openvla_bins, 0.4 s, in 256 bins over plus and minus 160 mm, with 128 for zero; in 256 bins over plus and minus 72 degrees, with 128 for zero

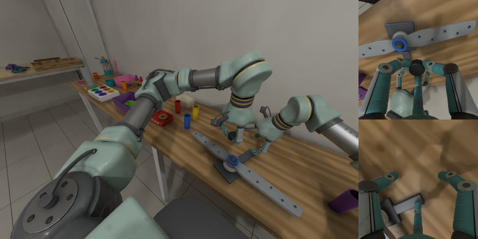R 323 93 559, -20 53 83, 83 54 -14, 90, tips 0 -54 147, 47 27 147, -45 25 145. L 199 58 458, 13 72 68, -83 -29 47, 26, tips 0 18 146, 20 -12 146, -19 -11 146. Base. Camera 1315, 0 -80 -60

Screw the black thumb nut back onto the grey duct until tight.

129 128 128 128 128 128 168 128 128 128 128 128 128 126 130 129 130 164 128 120 114 129 21 128 128 128 128 128 128 128 128 128 128 128 128
